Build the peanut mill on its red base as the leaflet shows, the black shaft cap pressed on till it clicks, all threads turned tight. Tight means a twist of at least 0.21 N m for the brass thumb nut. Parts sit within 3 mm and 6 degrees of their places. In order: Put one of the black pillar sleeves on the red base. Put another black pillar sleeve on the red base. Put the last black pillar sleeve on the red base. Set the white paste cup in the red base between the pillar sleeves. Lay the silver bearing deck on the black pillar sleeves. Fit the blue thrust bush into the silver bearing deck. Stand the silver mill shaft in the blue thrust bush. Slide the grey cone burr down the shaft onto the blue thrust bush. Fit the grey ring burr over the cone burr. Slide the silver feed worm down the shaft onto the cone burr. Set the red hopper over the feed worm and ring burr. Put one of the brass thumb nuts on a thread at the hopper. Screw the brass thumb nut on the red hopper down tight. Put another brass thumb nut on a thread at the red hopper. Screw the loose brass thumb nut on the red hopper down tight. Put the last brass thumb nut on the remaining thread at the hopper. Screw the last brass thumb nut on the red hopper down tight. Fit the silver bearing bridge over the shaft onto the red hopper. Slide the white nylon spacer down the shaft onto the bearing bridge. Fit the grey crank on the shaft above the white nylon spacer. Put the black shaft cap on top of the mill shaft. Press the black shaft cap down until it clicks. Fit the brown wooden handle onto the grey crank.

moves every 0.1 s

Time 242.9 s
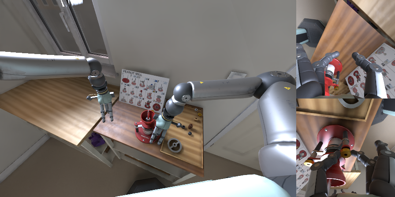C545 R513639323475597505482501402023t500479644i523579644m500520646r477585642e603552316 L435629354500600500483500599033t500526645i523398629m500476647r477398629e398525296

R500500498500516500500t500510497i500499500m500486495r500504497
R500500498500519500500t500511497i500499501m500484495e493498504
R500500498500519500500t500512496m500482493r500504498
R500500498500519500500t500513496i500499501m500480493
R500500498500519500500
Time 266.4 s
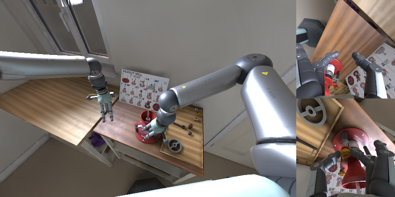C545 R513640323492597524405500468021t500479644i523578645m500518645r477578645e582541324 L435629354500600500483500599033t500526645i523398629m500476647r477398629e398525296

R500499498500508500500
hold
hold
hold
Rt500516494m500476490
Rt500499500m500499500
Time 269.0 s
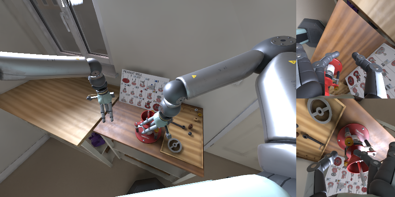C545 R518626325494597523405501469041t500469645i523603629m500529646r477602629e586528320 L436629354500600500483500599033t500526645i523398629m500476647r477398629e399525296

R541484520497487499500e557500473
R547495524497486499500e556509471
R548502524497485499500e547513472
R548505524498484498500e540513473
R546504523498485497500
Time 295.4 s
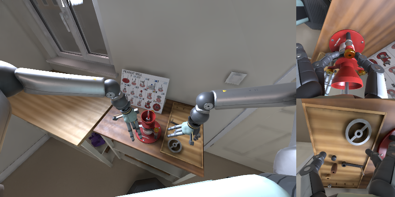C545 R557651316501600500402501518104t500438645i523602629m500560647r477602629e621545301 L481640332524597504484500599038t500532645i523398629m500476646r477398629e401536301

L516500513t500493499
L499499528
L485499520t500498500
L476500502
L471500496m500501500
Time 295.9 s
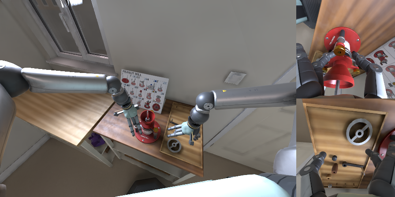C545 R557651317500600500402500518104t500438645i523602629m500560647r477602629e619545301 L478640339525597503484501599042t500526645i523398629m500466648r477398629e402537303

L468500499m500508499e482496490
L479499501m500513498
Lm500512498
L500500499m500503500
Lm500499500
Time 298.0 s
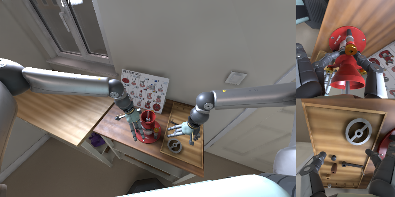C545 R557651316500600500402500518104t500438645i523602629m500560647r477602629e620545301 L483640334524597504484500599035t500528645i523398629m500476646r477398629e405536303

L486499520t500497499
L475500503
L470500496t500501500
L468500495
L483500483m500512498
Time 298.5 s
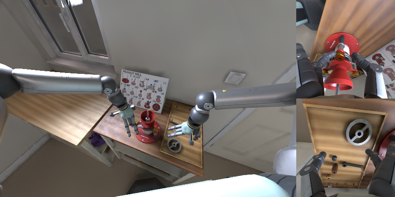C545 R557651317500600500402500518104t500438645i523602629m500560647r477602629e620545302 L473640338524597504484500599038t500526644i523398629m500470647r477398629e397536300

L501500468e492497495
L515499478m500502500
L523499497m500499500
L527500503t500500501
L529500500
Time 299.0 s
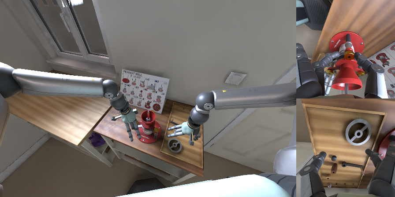C545 R558651316501600500402501518104t500438645i523602629m500560647r477602629e621545301 L480640332524597504484500599039t500532645i523398629m500476646r477398629e401536302

L516500513t500493499
L500498528t500492499
L485498520t500497499
L475500502t500499500e485496492
L471500496t500501500m500501500
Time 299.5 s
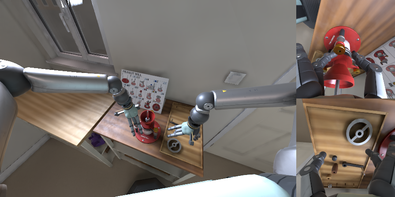C545 R557651316500600500402500518104t500438645i523602629m500560647r477602629e620545301 L479640339525597503485501599039t500525645i523398629m500468647r477398629e402536303

L469500496m500508499
L483500482m500512498
L500500468m500509499
L514499479m500502500
L522499497m500499500
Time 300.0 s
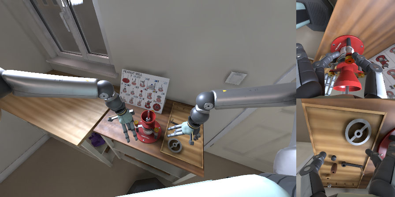C545 R558650317501600500402501518104t500438645i523602629m500560647r477602629e621545301 L475640330525597504484500599031t500526645i523398629m500477646r477398629e397536299

L527500502
L529500500
L517500513t500493499e518500509
L500498528t500493499e511499505
L485498521t500497499e498499499
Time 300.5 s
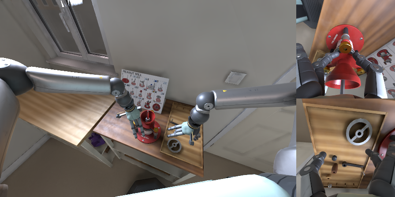C545 R557651316500600500402500518104t500438645i523602629m500560647r477602629e620545301 L483640338524597504484500599034t500527645i523398629m500476646r477398629e405536304

L475500503t500499500
L470500496m500501500
L468501497m500508499
L482500492m500513498
L496500484
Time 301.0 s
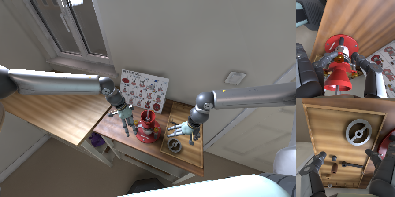C545 R557650317501600500402501518104t500438645i523602629m500560647r477602629e621545301 L472640338525597504484500599034t500526645i523398629m500474647r477398629e397536300

L502499486m500502500
L502499492m500499500
hold
L499499497
hold
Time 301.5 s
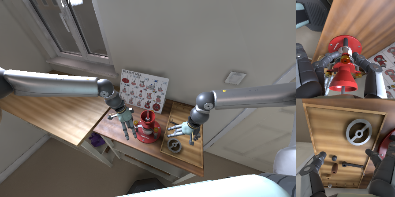C545 R557651317500600500402500518104t500438645i523602629m500560647r477602629e620545301 L472640334524597504484500599032t500526645i523398629m500476646r477398629e396536299

hold
hold
hold
hold
L501500491
L505500485
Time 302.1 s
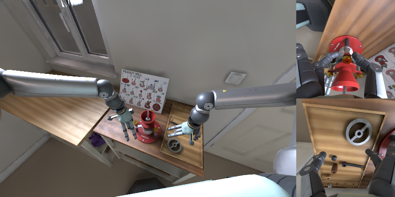C545 R557651316500600500402500518104t500438645i523602629m500560647r477602629e620545301 L473640331524597504484500599033t500526645i523398629m500476646r477398629e395536299

L513500492
L521499503
L527499503e522499512
L529500499
L517499513t500494499
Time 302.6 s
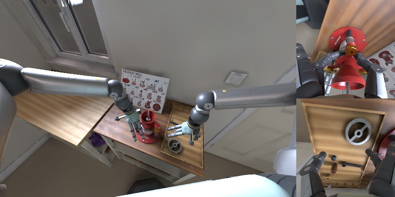C545 R557651316500600500402501518104t500438645i523602629m500560647r477602629e620545301 L484641332524597504484500599036t500529646i523398629m500476646r477398629e404536303

L500499528t500494498
L485499520t500498499
L476500502
L471500496
L468500495m500507499
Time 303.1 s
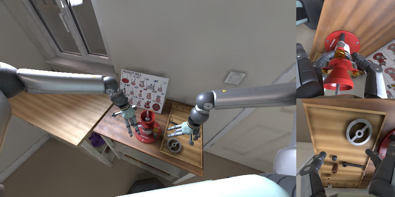C545 R557651317500600500402500518104t500438645i523602629m500560647r477602629e620545302 L474641339524597503484500599042t500526644i523398629m500466648r477398629e400537302

L482499482m500513498e486496491
L500500469e493496495
L515500479m500502500
L523499497
L527499502
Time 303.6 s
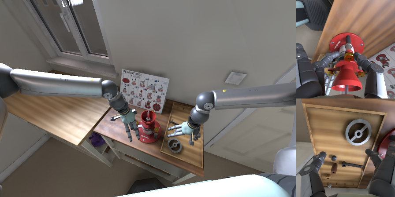C545 R558651317501600500402501518104t500438645i523602629m500560647r477602629e621545301 L478641332524597505483499599037t500531645i523398629m500476647r477398629e399536301

L529499500t500497500m500499500
L516500513t500493500
L500499528
L485499520t500498500
L475500503e486498493
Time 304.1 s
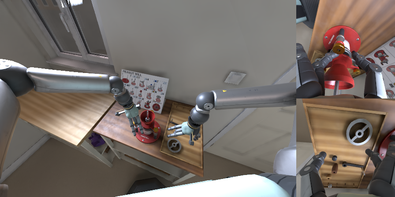C545 R557651316500600500402500518104t500438645i523602629m500560647r477602629e620545301 L481641340525597503485500599036t500526645i523398629m500472647r477398629e404537304

L471500496e481496490
L468500495
L483499485m500513498
L501500473m500511498
L515500481m500503500
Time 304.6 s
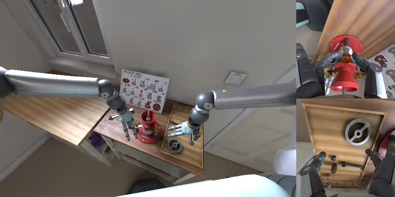C545 R558651317501600500402501518104t500438645i523602629m500560647r477602629e621545301 L474641332525597504484500599031t500526645i523398629m500477646r477398629e397536299

L521499497m500499500
L524499501
L524499500
L513499509t500496499
L499499521e509499504
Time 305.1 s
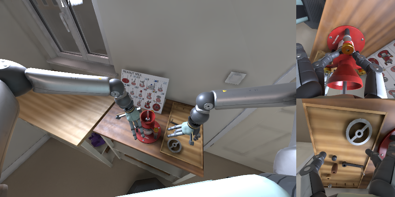C545 R557651316500600500402500518104t500438645i523602629m500560647r477602629e620545301 L483641336524597504484500599034t500527645i523398629m500475646r477398629e404537304

L487499513
L479499500
L475500495
L474500497m500505499
L486499487m500507499
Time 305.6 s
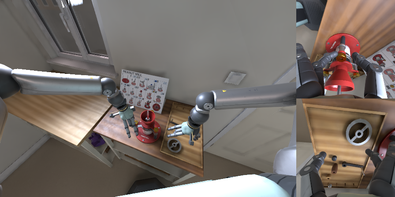C545 R557651317500600500402500518104t500438645i523602629m500560647r477602629e620545301 L473641337525597504484500599035t500526645i523398629m500474647r477398629e399536301

L499500477m500506499
L511500484m500501500
L519499498
L523499502e522499511
L525499501
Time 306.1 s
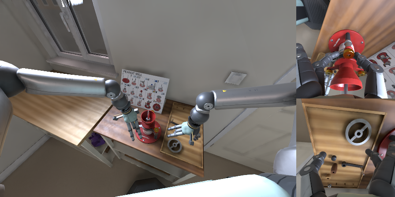C545 R558651316501600500402501518104t500438645i523602629m500560647r477602629e621545301 L481641333524597504484500599036t500529645i523398629m500476647r477398629e402536302

L514499509
L500499520t500496499
L487499513t500499500
L479499499
L475499496
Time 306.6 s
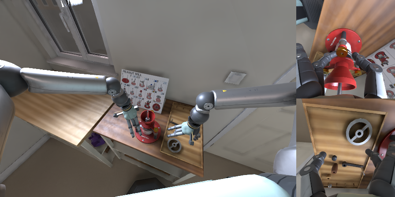C545 R557651316500600500402500518104t500438645i523602629m500560647r477602629e620545301 L478641337525597503485501599038t500526645i523398629m500470648r477398629e402537303

L474499500
L484499501m500507498
hold
Lm500502500
hold
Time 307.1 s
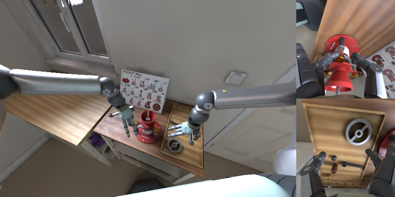C545 R557651316500600500402500518104t500438645i523602629m500560647r477602629e620545301 L473641338524597504484500599032t500526645i523398629m500476646r477398629e398536300

Lm500499501
hold
L500499492
L502500479e497499498
L507500479e501498500
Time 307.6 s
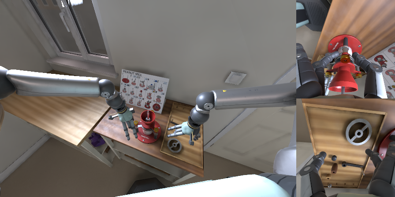C545 R557651316500600500402500518104t500438645i523602629m500560647r477602629e620545301 L474641332524597504484500599033t500526645i523398629m500476647r477398629e397536299

L515499492
L521499501
L525499500
L521499504t500496499
L507499517t500495499
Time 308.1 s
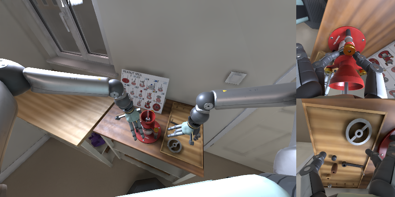C545 R557651316500600500402500518104t500438645i523602629m500560647r477602629e620545301 L483641335524597504484500599034t500527645i523398629m500476647r477398629e404536303

L493499519t500497499
L482499505t500499500
L477499496
L473500497m500503499
L479500493m500507498e486496492
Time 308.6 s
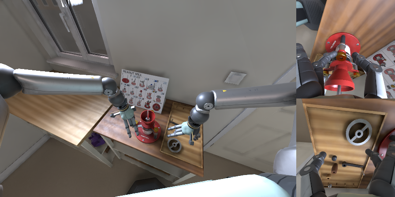C545 R557650317500600500402500518104t500438645i523602629m500560647r477602629e620545301 L474641337524597504484500599037t500526645i523398629m500472648r477398629e399537301

L493499480m500508498
L506499479m500503499
L516500493m500501500
L522499502m500499500
L525499500
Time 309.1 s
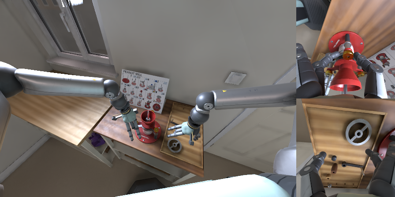C545 R558651316501600500402501518104t500438645i523602629m500560647r477602629e621545301 L480641333524597504484500599035t500529646i523398629m500476646r477398629e401536301

L520499503
L506499516t500496499
L493499518
L483500506t500499500
L477499497
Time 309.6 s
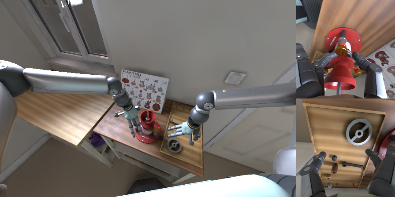C545 R557651316500600500402500518104t500438645i523602629m500560647r477602629e620545301 L479641338525597503485501599037t500526645i523398629m500471647r477398629e403537303

L473499497m500503500e482496490
L479500493m500507499e487496492
L493499480m500507499
L506499479m500503500
L516499493m500501500
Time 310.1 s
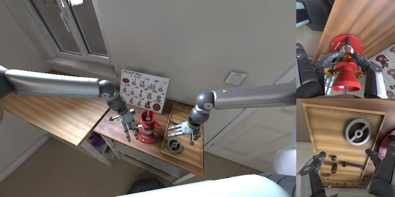C545 R557650317500600500402500518104t500438645i523602629m500560647r477602629e621545301 L475641332524597504484500599032t500526645i523398629m500476647r477398629e397536300

L521500502m500499500
L525500500
L521499503
L507499516t500496499
L493498519
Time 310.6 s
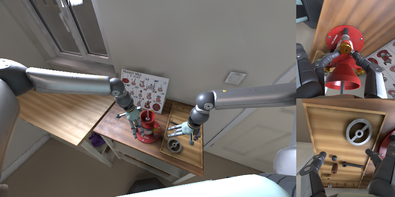C545 R557651316500600500402500518104t500438645i523602629m500560647r477602629e620545301 L482641337524597504484500599034t500526645i523398629m500475647r477398629e405537304

L482499506t500499500
L477499497e484497492
L474500497e484496491
L478500497m500507499
L491499491m500508499
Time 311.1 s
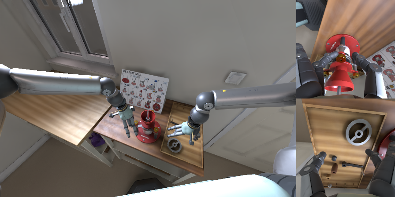C545 R557650317500600500402500518104t500438645i523602629m500560647r477602629e621545301 L473641337525597504484500599034t500526645i523398629m500474647r477398629e399536300

L503500489m500504499
L513500493m500501500
L515500497500497500500t500501500m500499500
L510500499500491500500m500498500
L504500499500486500500t500502500m500498500
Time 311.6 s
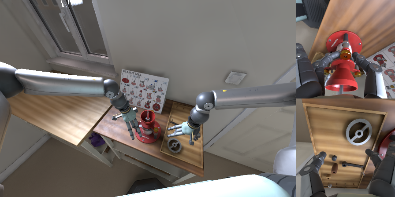C545 R557651317500600500402500518104t500438645i523602629m500560647r477602629e620545301 L478641335524597506476500597033t500526645i523398629m500476647r477398629e400537302

L500499498500483500500
L499499498500483500500m500498500
L500499498501485500500
L500499498501489500500m500499500
hold
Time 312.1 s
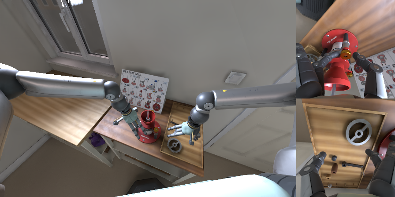C545 R557650317500600500402500518104t500438645i523602629m500560647r477602629e620545301 L478641334521597512451499587037t500528645i523398629m500474647r477398629e400538302

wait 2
Lt500496500m500503500
Lt500492500m500507500
Lt500489500m500510500
Lt500494500m500510500
Lt500500499m500502500
Lt500487495i500501501m500518493r500502502
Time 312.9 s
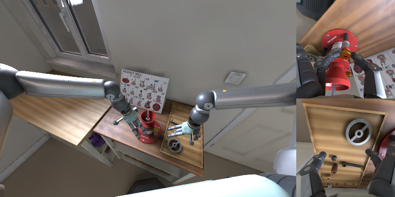C545 R557650317500600500402500518104t500438645i523602629m500560647r477602629e620545301 L478641334521597512452499587025t500523646i523398629m500480648r477398629e400538302

Lt500475488i500504504m500534481r500506505
Lt500466482i500507506m500545471
L499499499500504500500i500508506r500506505
L499499499500511500500t500467483i500507505r500506505e501496500
L499499499500516500500i500506505m500544471r500507505
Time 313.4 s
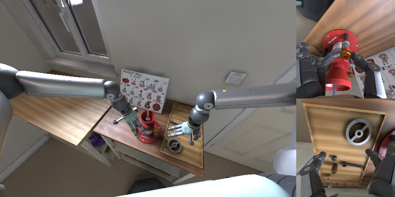C545 R557651316500600500402500518104t500438645i523602629m500560647r477602629e620545301 L478641334522597511458500591021t500520644i523406636m500481646r477404635e400538302

L499498499500517500500i500507504r500507505
L499498499500518500500i500507504r500506504
L499499499500518500500i500507504r500506504
L499499499501517500500i500507504r500505503
L499498499501517500500i500507504
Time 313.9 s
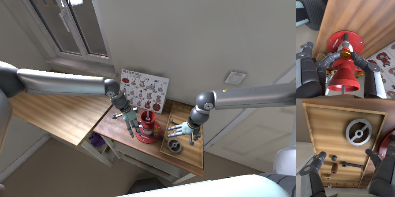C545 R557651316500600500402500518104t500438645i523602629m500560647r477602629e620545301 L478641335525597503489500599021t500520644i523415642m500481646r477414642e401536302

L499498499500518500500
L499499499500518500500r500502501e509494503
L499499499500518500500
L499498499501518500500
L499499499501518500500
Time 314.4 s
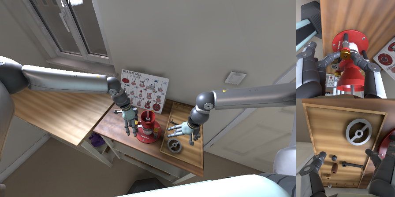C545 R557651316500600500402500518104t500438645i523602629m500560647r477602629e620545301 L478641335524597495521500598022t500520644i523420645m500481646r477417643e405534303

L499499499500518500500i500501500r500502501
L499498499500518500500
L499499499501519500500
L499499498501515500500i500501500
hold
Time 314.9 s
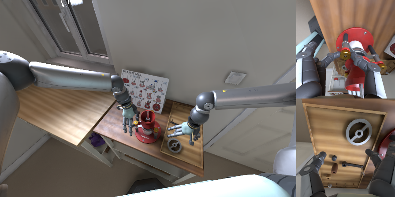C545 R557651316500600500402500518104t500438645i523602629m500560647r477602629e620545301 L478641335522597488549500587022t500520644i523422645m500481646r477418644e409532304

L499499498500503500500
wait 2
Lt500483494m500526489
Lt500499500m500501500
Lt500501500m500499500
L499499498
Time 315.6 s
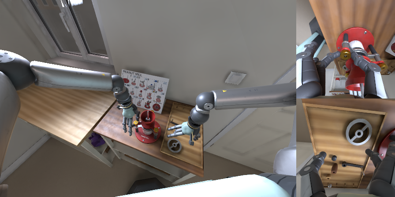C545 R557651316500600500402500518104t500438645i523602629m500560647r477602629e620545301 L478641335521597487550500587026t500522645i523422645m500479647r477418644e410532305

Lt500500499
Lt500500499m500500499
Lt500504499i500498499m500496499r500499499
Lt500508500i500488494m500492500r500489493
Lt500509500i500483491r500484490
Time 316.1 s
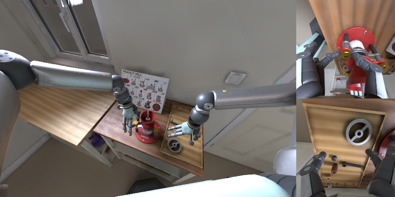C545 R557651316500600500402500518104t500438645i523602629m500560647r477602629e620545301 L478641335521597487551500586033t500526644i523420644m500476646r477416643e410532305

Lt500505500i500486492m500495500r500487491
Lt500501500i500487491m500499500r500489491
Li500490492
Lr500496497
hold
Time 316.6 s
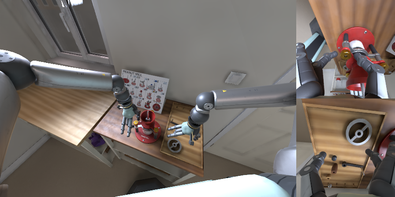C545 R557651316500600500402500518104t500438645i523602629m500560647r477602629e620545301 L478641335521597487551500586041t500531644i523400631m500472646r477404635e410532305

Li500498498
Lr500496496
Li500499499r500496496
R496499497 L498496499
R491500495 L496490500
R482502491 L487483504501500502500m500502500
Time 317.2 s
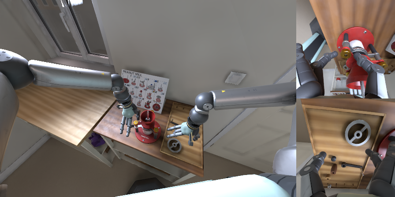C545 R556651316500600500402500518104t500438645i523602629m500560647r477602629e619545302 L477639335521597487551500586041t500530644i523398629m500472646r477401633e409531304

R472505486500499500500 L474479509503500504500t500496499i500502502m500507498r500497498
R470509485 L464480514503500505500t500498500i500499500m500501500r500496496
R475512488 L458484517503500506500t500495500i500501501m500507499r500497497e494482490
R485512492 L457487518504500506500t500500501i500499499m500498501r500497498e492490492
R495510496 L458487517504500506500t500499500m500502500e488497493
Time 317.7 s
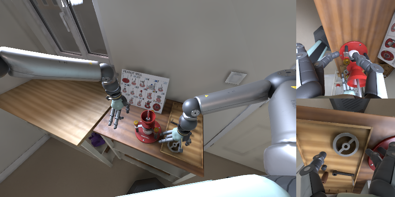C545 R544656310501600500401501517104t500438645i523602629m500560647r477602629e607549313 L459630344512599493551500586032t500527644i523399631m500477646r477398630e404522299

R500506498 L458488517504499506500t500500501m500498501e490498494
L458489517504499507500t500499500e491502496
R500500499 L462493515503500506500i500498498m500501500e492505498
L468500513503500505500i500497497m500500501e495506500
L479506508502500504500m500500501e497510502
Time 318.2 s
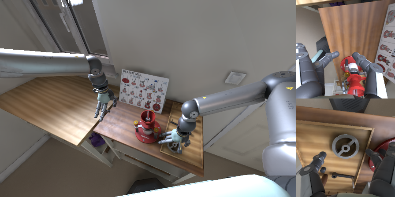C545 R543658310500600500402500517104t500438645i523602629m500560647r477602629e607550313 L437626353502600499551500586033t500527645i523400631m500476646r477399630e398523296

L491508503m500499500e498513504
L498507499
R500499499
hold
hold
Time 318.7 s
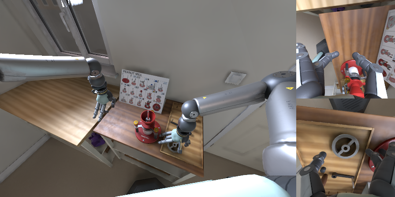C545 R543658310500600500401500517104t500438645i523602629m500560647r477602629e607550313 L435629354500600500551500586034t500527645i523399631m500475647r477399630e397526296

hold
hold
L500499500
L501499500
hold
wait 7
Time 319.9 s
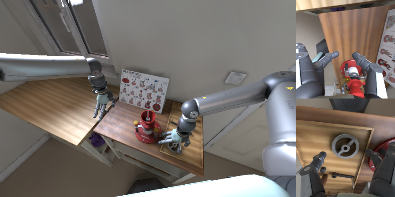C545 R543658310500600500401500517104t500438645i523602629m500560647r477602629e607550313 L435629354500600500551500586034t500527645i523399631m500475647r477399630e397526297

R500505500500499500500
R500511500
R500517500500499500500
R500519500e495509504
R500516500501499500500e495508503
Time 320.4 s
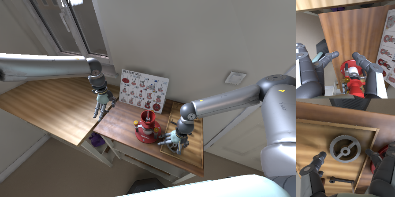C545 R543665310500600500401500516104t500438645i523602629m500560647r477602629e606554314 L435629354500600500551500586034t500527645i523399631m500475647r477399630e397526297

R500510499
hold
R500501498
Rt500503500m500498500
Rt500507500m500495500
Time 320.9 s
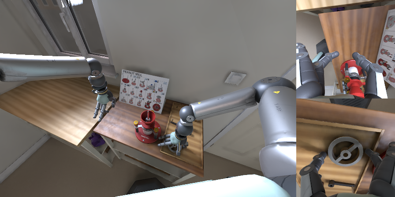C545 R543668310500600500401500515102t500439645i523602629m500559647r477602629e605556314 L435629354500600500551500586034t500527645i523399631m500475647r477399630e397526297

Rt500510500m500491500
Rt500511500m500489500
Rm500495500
Rt500497500m500499500
Rt500500501i500498501m500489501r500498502
